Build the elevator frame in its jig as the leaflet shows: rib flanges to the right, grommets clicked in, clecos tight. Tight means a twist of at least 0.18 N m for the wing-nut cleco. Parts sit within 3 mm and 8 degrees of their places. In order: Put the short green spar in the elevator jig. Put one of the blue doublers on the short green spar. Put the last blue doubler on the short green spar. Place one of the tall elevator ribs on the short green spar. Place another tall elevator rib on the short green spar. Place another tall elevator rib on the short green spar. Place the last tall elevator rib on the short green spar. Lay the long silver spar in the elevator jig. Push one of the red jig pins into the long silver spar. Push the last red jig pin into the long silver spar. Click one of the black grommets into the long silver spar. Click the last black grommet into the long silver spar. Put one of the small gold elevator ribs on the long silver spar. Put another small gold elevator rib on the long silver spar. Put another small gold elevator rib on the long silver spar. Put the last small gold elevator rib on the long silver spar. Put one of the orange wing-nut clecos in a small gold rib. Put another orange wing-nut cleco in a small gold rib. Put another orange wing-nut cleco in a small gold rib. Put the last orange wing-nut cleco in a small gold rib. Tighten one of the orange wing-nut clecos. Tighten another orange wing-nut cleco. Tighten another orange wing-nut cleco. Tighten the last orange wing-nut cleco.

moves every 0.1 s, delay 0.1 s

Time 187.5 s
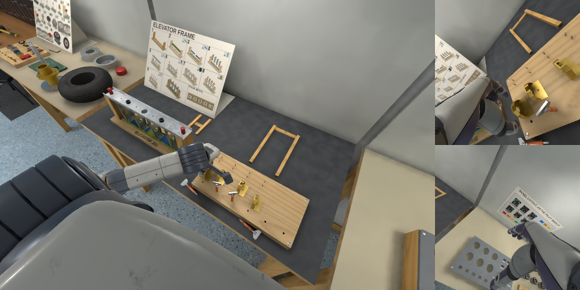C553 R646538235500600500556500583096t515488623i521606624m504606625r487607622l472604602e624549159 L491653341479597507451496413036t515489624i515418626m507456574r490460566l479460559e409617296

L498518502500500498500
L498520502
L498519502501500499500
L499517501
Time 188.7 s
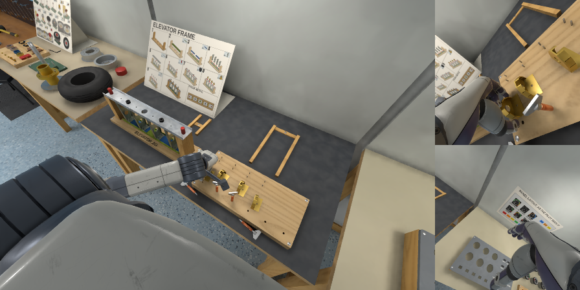C553 R646538235500600500556500583096t515488623i521606624m504606625r487607622l472604602e624549159 L490665342481598508451497413031t515485624i515421626m507457574r490460566l479460559e407617291

Lt500496500i500505500
Lt500501500i500500499
Lt500497499i500504499
Lt501492499i501509499m500500498r500500498l500500498
Lt501488498i501512498m500500497r500500497
Lm500500497l501500497
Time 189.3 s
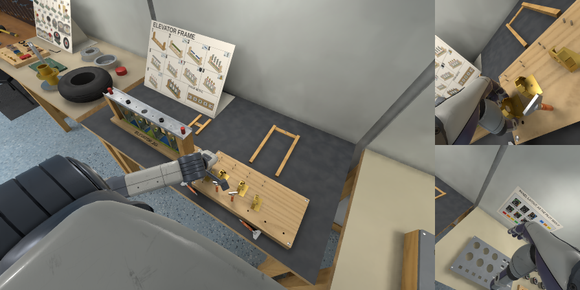C553 R646538235500600500556500583096t515488623i521606624m504606625r487607622l472604602e624549159 L490665342481598508451497413027t515483624i515425625m507456573r490460565l479460558e407617291

Lt500488498i501512498m500500497r500500497
Lm500500497r500500497l501499498
Lm500500497l500500498
L500499500m500500497r500500497l500500498
L499490501
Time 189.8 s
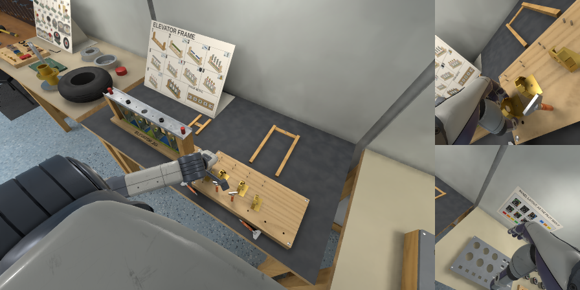C553 R646538235500600500556500583096t515488623i521606624m504606625r487607622l472604602e624549159 L490665342481598508451497413027t515482624i515425625m507456568r490460561l479460555e407617291

L496479503m500500497r500499497l500499498
L491467505
L486459507
L483453509m500499498r500499498l500499498
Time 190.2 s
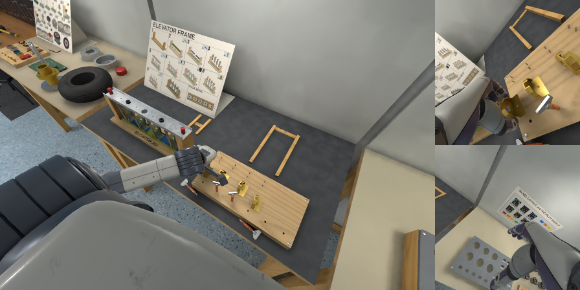C553 R646538235500600500556500583096t515488623i521606624m504606625r487607622l472604602e624549159 L488656343481598508451498413026t515482624i515425625m507456565r490459558l478459553e405614294

L480450511e481469519
L476453514
L472456519499500500500r500498499
L467464525499501500500
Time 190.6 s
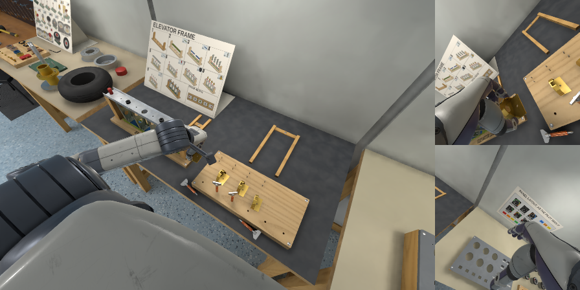C553 R646538235500600500556500583096t515488623i521606624m504606625r487607622l472604602e624549159 L479636348481598508451498413027t515482624i515425625m507455563r490459556l478458551e397602301

L464471529e477471492
L461478533500501500500
L459483535
L459488536500501500500
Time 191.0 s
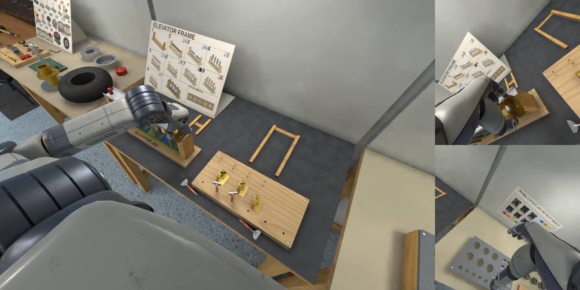C553 R646538235500600500556500583096t515488623i521606624m504606625r487607622l472604602e624549159 L464623360481598507450497413027t515482624i515425625m507455563r490457556l478458551e388590299

L458492538
L458496538500501500500
L458499538
L458500537501501500500
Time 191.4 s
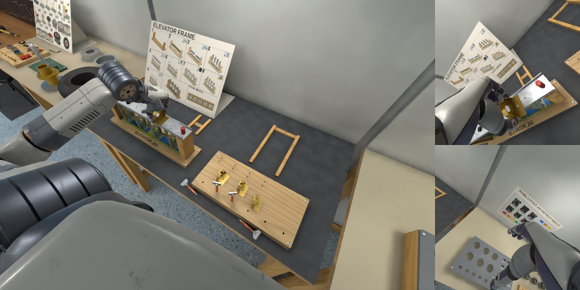C553 R646538235500600500556500583096t515488623i521606624m504606625r487607622l472604602e624549159 L446619375482598507449497414027t515482624i515425625m507455563r490457556l478458551e386589295

L458500537501501500500
L458502536500501500500
L457504537500501500500e500488513
L457506537e500485514
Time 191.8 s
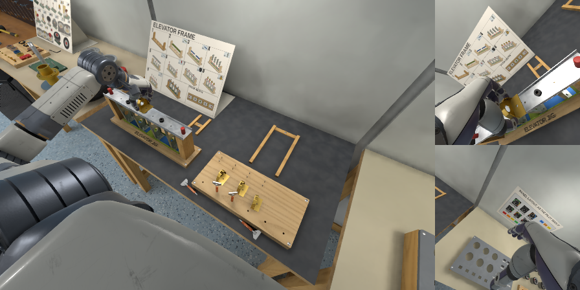C553 R646538235500600500556500583096t515488623i521606624m504606625r487607622l472604602e624549159 L428620391483598507447497415027t515482624i515425625m507455563r490457556l478458551e386587297

L457507536
L458508535501501500500
L459510534
L463511530
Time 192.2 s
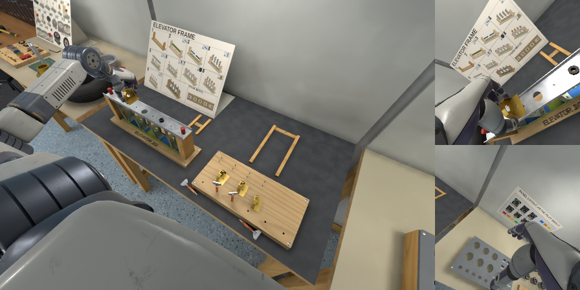C553 R646538235500600500556500583096t515488623i521606624m504606625r487607622l472604602e624549159 L410623407483598507446497416027t515482624i515425625m507455563r490457556l478458551e387581305

L466511527
L471509523e513490524
L475507519
L484504512
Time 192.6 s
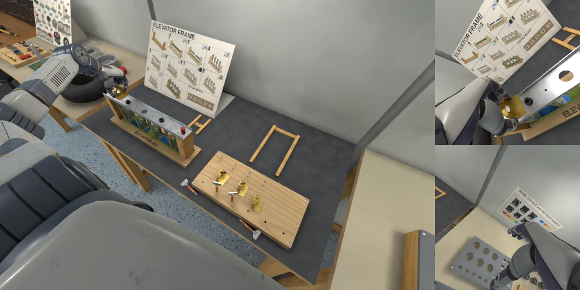C553 R646538235500600500556500583096t515488623i521606624m504606625r487607622l472604602e624549159 L395627418484598507446497416027t515482624i515425625m507455563r490457556l478458551e392575315

L495503505
hold
L500500500
hold
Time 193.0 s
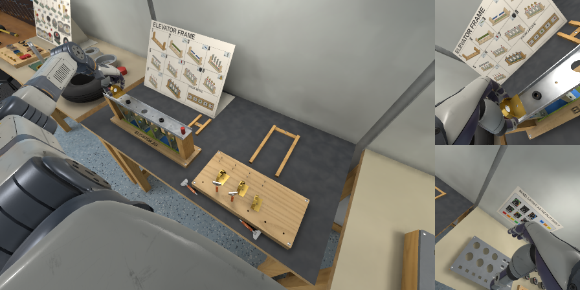C553 R646538235500600500556500583096t515488623i521606624m504606625r487607622l472604602e624549159 L391628421483598508446497416027t515482624i515425625m507455563r490457556l478458551e395576318

L500500500
hold
hold
L500500500498501502500
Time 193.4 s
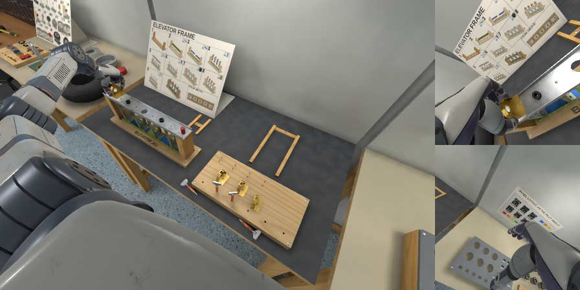C553 R646538235500600500556500583096t515488623i521606624m504606625r487607622l472604602e624549159 L391628421483598508446497416027t515482624i515425625m507455563r490457556l478458551e395576319

L500500500495501504500
L501502501493500504500
L501503501493500504500
L502504502496500503500
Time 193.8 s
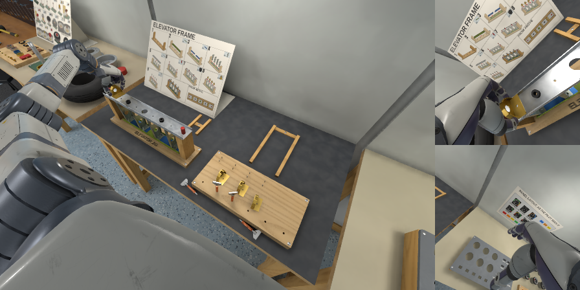C553 R646538235500600500556500583096t515488623i521606624m504606625r487607622l472604602e624549159 L391628421479598502446490417027t515482624i515425625m507455563r490457556l478458551e398576322

L502503502500500501500
L501502501503500499500
L499501499504500497500
L499501499504500497500
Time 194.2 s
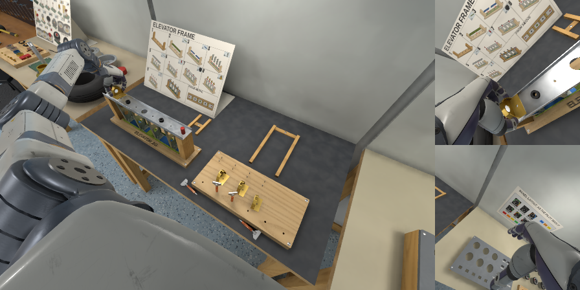C553 R646538235500600500556500583096t515488623i521606624m504606625r487607622l472604602e624549159 L391630422477597500446488417027t515482624i515425625m507455563r490457556l478458551e399577323

L499502499504500497500
L499503499503500497500
L499504499502500498500
L500505499
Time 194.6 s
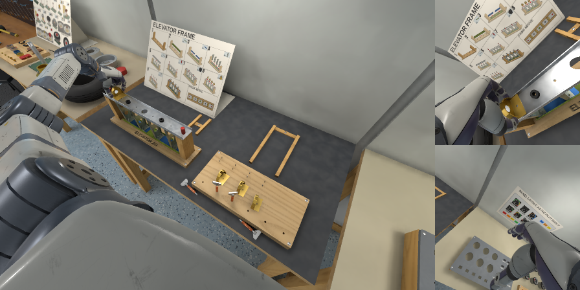C553 R646538235500600500556500583096t515488623i521606624m504606625r487607622l472604602e624549159 L391631422482598506445495416027t515482624i515425625m507455563r490457556l478458551e397577320

L500506499501500500500
L500505499
hold
L499504499500500500500
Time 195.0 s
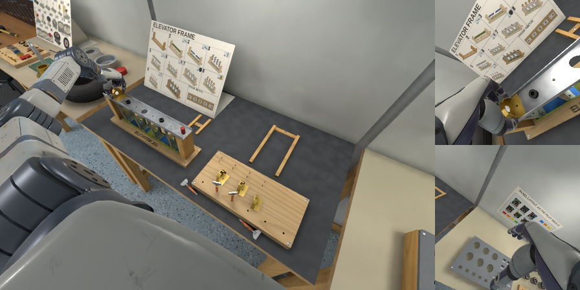C553 R646538235500600500556500583096t515488623i521606624m504606625r487607622l472604602e624549159 L391632422482598508445497416027t515482624i514425625m507455563r490457556l478458551e396578319

hold
L500501501
hold
L500501500
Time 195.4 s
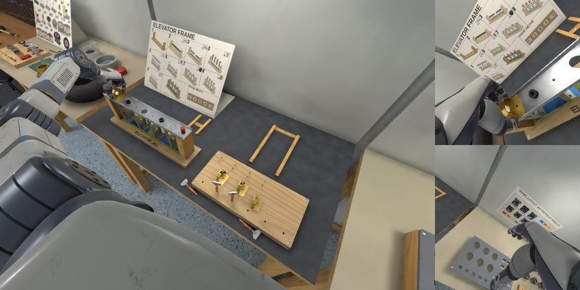C553 R646538235500600500556500583096t515488623i521606624m504606625r487607622l472604602e624549159 L391632422483598508445497416027t515482624i515425625m507455563r490457556l478458551e396578319

hold
hold
hold
Lt500490499i501510499
L500501500499500500500t500496500i501504500
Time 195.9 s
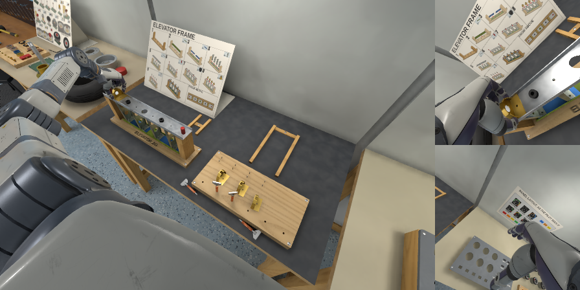C553 R646538235500600500556500583096t515488623i521606624m504606625r487607622l472604602e624549159 L391632421482598508445497416027t515482624i515425625m507455563r490457556l478458551e396578319

Lt500501500i500499500
Lt500503500i500497500
Lt500504500i500496500
hold
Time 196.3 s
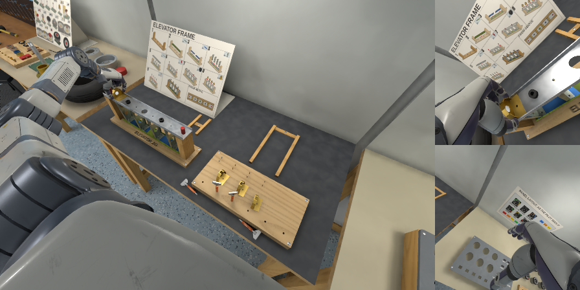C553 R646538235500600500556500583096t515488623i521606624m504606625r487607622l472604602e624549159 L391632421482598507445496416030t515485624i514423625m507455563r490457556l478458551e396578319

hold
Li500499500
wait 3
L502488498
L506479495
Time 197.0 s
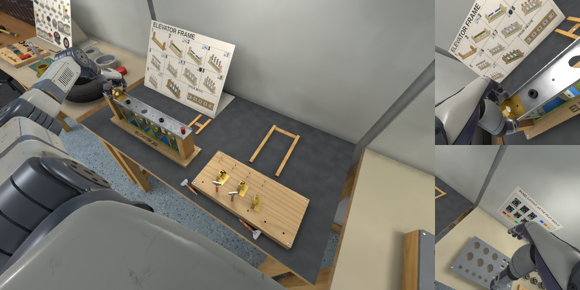C553 R646538235500600500556500583096t515488623i521606624m504606625r487607622l472604602e624549159 L391632421482598507445496416034t515487624i515420625m507455563r490457556l478458551e396578319

L517483489499501499500m500501504r500502504l500501503e488495486
L527495482499501498500m500501507e489509482
L533500477499501498500t500501500i500498500m500502507r500502507l501502506e489516478
L538501473499501498500m500500506l500501503e490516477
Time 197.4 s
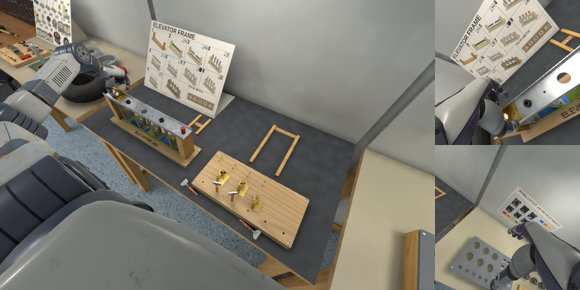C553 R646538235500600500556500583096t515488623i521606624m504606625r487607622l472604602e624549159 L400627416484598507445496417034t515487624i515420625m507457568r490459559l478459553e392577314

L543500470498501497500m500500504r500501504
L545499468498501497500m500499503l500500502
L547499468498501497500r500500502
L548498469498502497500r500500502
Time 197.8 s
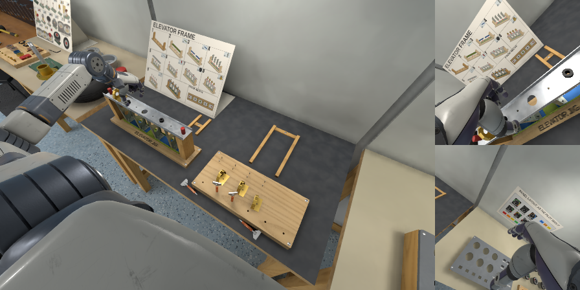C553 R646538235500600500556500583096t515488623i521606624m504606625r487607622l472604602e624549159 L418626403487599505443497418036t515488624i515418625m507457573r490460564l478460557e388584304

L548497471498502496500l500500502
L548495472498502496500
L548493473498501497500
L549491474498501497500l501501501e500496504
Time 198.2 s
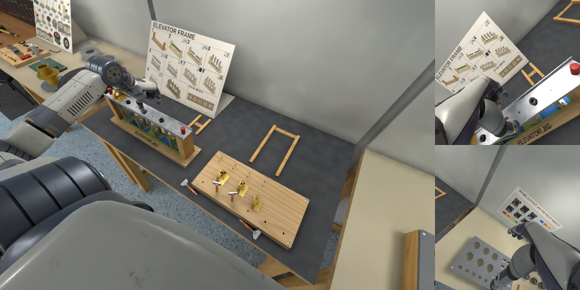C553 R646538235500600500556500583096t515488623i521606624m504606625r487607622l472604602e624549159 L439625390492600503441498419036t515488624i515418625m507456574r490460566l478460559e388588300

L549492474498502497500
L549495473498502497500
L547500472498501497500
L545507470498501498500
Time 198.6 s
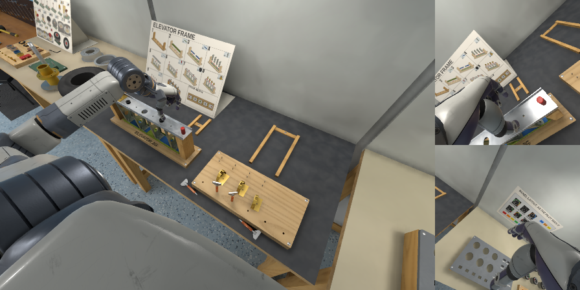C553 R646538235500600500556500583096t515488623i521606624m504606625r487607622l472604602e624549159 L462622377496600501440498420036t515488624i515418625m507456574r490460566l479461560e389587303

L543513469499501498500
L541519468499501498500
L539523467
L537527466
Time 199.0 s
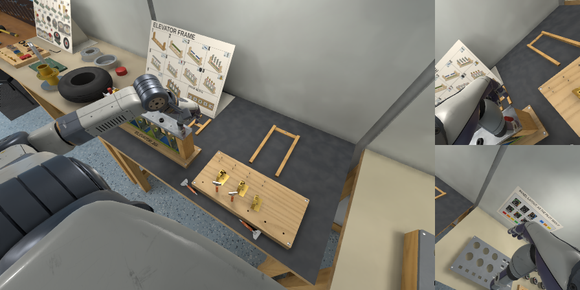C553 R646538235500600500556500583096t515488623i521606624m504606625r487607622l472604602e624549159 L478628365498600499439498421036t515488624i515418625m507456574r490460566l479461560e392589306

L535530466500500499500
L533531467
L531532467
L529532468
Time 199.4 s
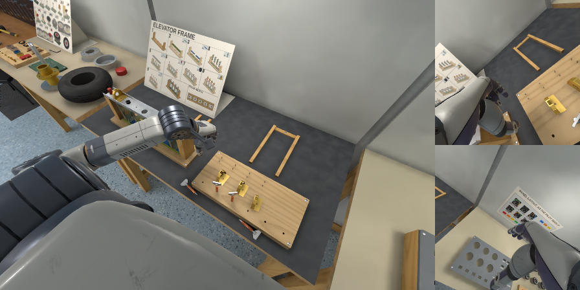C553 R646538235500600500556500583096t515488623i521606624m504606625r487607622l472604602e624549159 L493641351499600499439498421036t515488624i515418625m507456574r490460566l479461560e400603304

L526529472
L521523477
L514516484
L507508492
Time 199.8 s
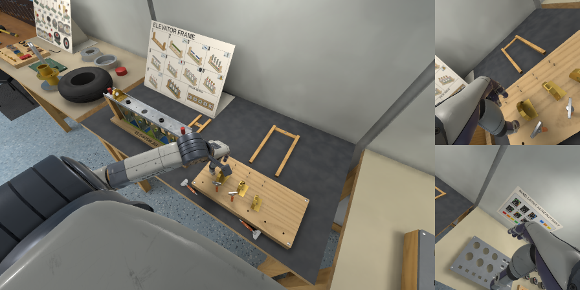C553 R646538235500600500556500583096t515488623i521606624m504606625r487607622l472604602e624549159 L503652340499600499439499421036t515488624i515418625m507456574r490460566l479461560e409615298

hold
hold
hold
L500500500
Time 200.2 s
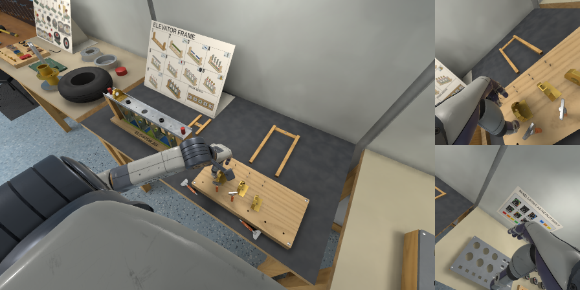C553 R646538235500600500556500583096t515488623i521606624m504606625r487607622l472604602e624549159 L504653339499600499439499421036t515488624i515418625m507456574r490460566l479461560e411617297

L500503500
L500511500499501500500
L500518500
L500520500499501499500
L500518500
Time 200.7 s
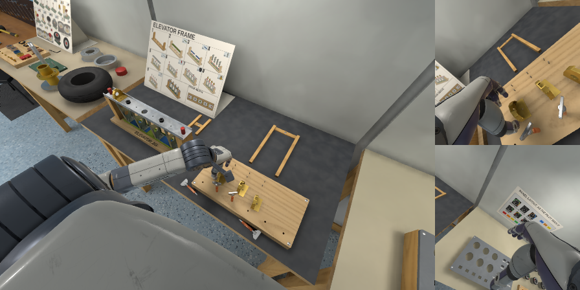C553 R646538235500600500556500583096t515488623i521606624m504606625r487607622l472604602e624549159 L504658339498600498438498422036t515488624i515418625m507456574r490460566l479461560e410618296

L500516500
L500513499
hold
hold
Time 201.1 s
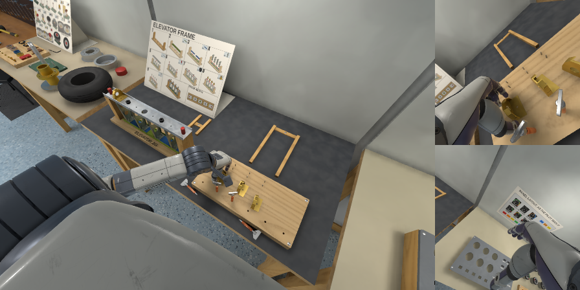C553 R646538235500600500556500583096t515488623i521606624m504606625r487607622l472604602e624549159 L504664339499600498438498422036t515488624i515418625m507456574r490460566l479461560e410619293

Lt500498500i500503500
Lt500495500i500505500
hold
Lt500496500i500505500
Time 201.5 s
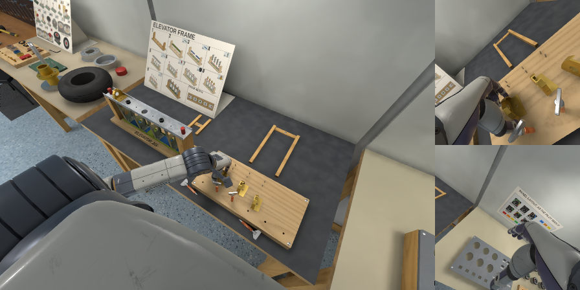C553 R646538235500600500556500583096t515488623i521606624m504606625r487607622l472604602e624549159 L504665338499600498438498422031t515485624i515422625m507456574r490460566l479461560e410619293

Lt500496500i500505500
Lt500501500i501500500
Lt501497500i501504500l500500499
Lt501492499i501508499m500500498r500499498l500500498
Lt501488498i501512498m500500497r500500497l501500497
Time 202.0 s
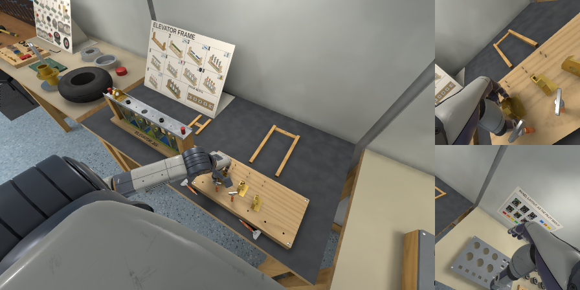C553 R646538235500600500556500583096t515488623i521606624m504606625r487607622l472604602e624549159 L504665338499600498438498422029t515484624i515424626m507456574r490460566l479461559e410619293

Li501510498m500500497
Lt501487498i501512498m500500497r500500497l501499497
Lm500500497r500500497
Lm500500497l500500498
Lm500500497r499500497l500500498
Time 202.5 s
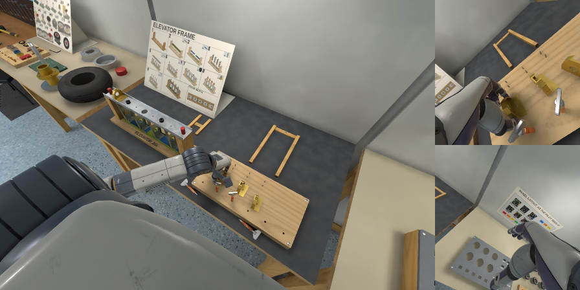C553 R646538235500600500556500583096t515488623i521606624m504606625r487607622l472604602e624549159 L504665338499600498438498422027t515483624i515425625m507456569r491460561l480461556e410619293

L498494502
L496484503m500500497r500499497l500499498
L489474508
L481467514
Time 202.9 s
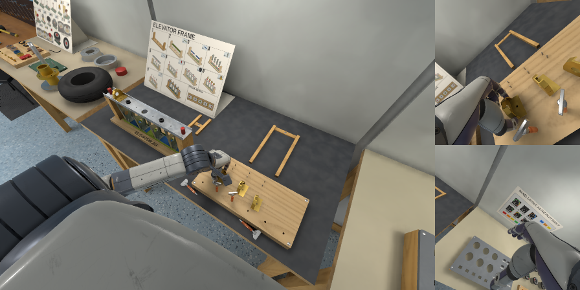C553 R646538235500600500556500583096t515488623i521606624m504606625r487607622l472604602e624549159 L503662339499600498438498422027t515483624i515425625m507456566r490460559l479460553e409618294

L476463518499499500500m500499498r499499498l500499499
L473460520
L472458522
L471459522t500488498r500498499l500499499
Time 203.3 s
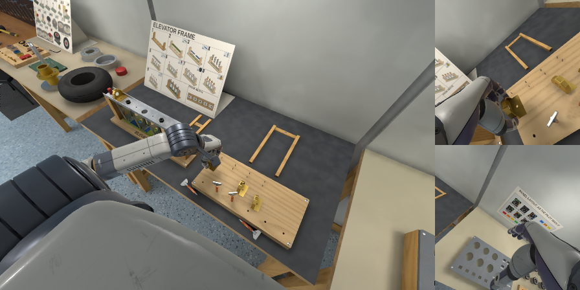C553 R646538235500600500556500583096t515488623i521606624m504606625r487607622l472604602e624549159 L494646346500600497438498421027t515482624i515425625m507455563r490459557l478459552e401606301

L469461523500499501500
L467464524e478462503
L465468526500499500500e482472495
L463473528e486484490
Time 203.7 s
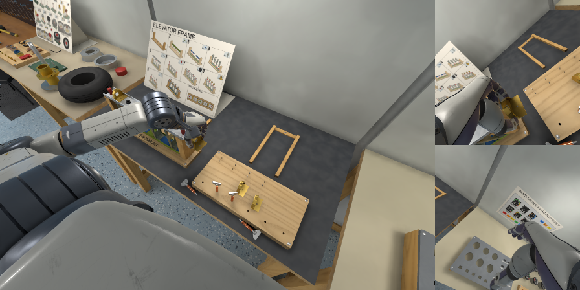C553 R646538235500600500556500583096t515488623i521606624m504606625r487607622l472604602e624549159 L481630356499600497439497421027t515482624i515425625m507455563r490457556l478458551e390589304

L459480531500499500500
L458486532
L457492532500498500500
L457497533
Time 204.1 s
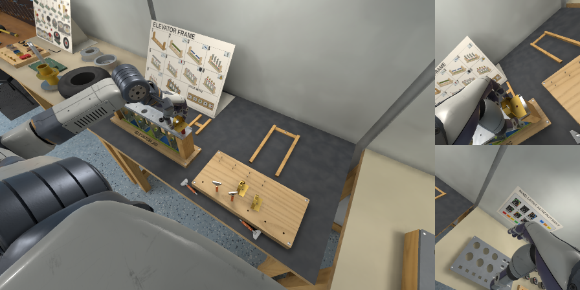C553 R646538235500600500556500583096t515488623i521606624m504606625r487607622l472604602e624549159 L464620369500600497440497420027t515482624i515425625m507455563r490457556l478458551e386585300

L456501533499499501500
L456503533500499501500
L456505532500498501500
L456507532
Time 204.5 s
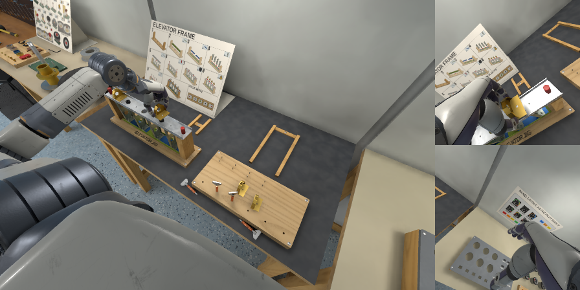C553 R646538235500600500556500583096t515488623i521606624m504606625r487607622l472604602e624549159 L445620382499600496441497419027t515482624i515425625m507455563r490457556l478458551e386586298

L457508533e501491509
L457510533500499500500e502489512
L459511531e504490514
L461511529e506491516
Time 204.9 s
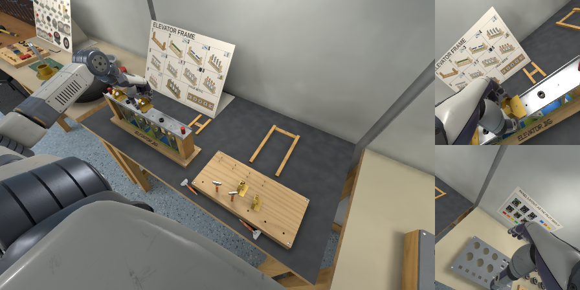C553 R646538235500600500556500583096t515488623i521606624m504606625r487607622l472604602e624549159 L424624398500600496443496418027t515482624i515425625m507455563r490457556l478458551e387582304

L468509524501499501500e505490514
L476507519
L485505511
hold
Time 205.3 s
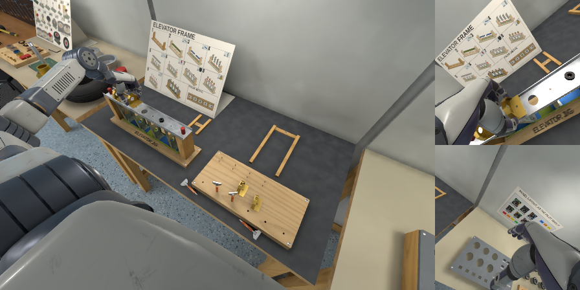C553 R646538235500600500556500583096t515488623i521606624m504606625r487607622l472604602e624549159 L412628407499600496443496418027t515482624i515425625m507455563r490457556l478458551e389579309

L499500500500499500500
hold
hold
L502501501498500501500
